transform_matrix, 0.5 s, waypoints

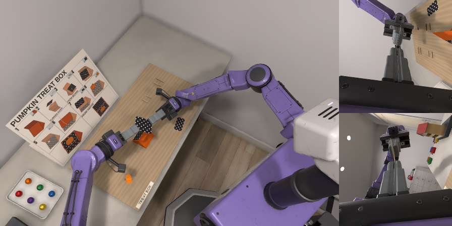R 501 59 210, -14 95 29, 27 32 -91, 0. L 496 142 239, 12 -96 -26, 28 28 -92, 0. Base. Camera 171 313 1074, 32 -34 -88, -61 -79 8
right matrix: 0.952 0.271 -0.143 0.501 0.053 0.315 0.948 0.059 0.301 -0.910 0.286 0.210; gripper: 0.000
left matrix: -0.953 0.278 0.119 0.496 -0.038 0.280 -0.959 0.142 -0.300 -0.919 -0.257 0.239; gripper: 0.000
base: 0.000 0.000 0.000

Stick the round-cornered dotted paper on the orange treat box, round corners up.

right matrix: 0.952 0.271 -0.142 0.501 0.052 0.314 0.948 0.059 0.302 -0.910 0.285 0.210
left matrix: -0.953 0.278 0.119 0.495 -0.038 0.280 -0.959 0.143 -0.300 -0.919 -0.257 0.239; gripper: 0.020
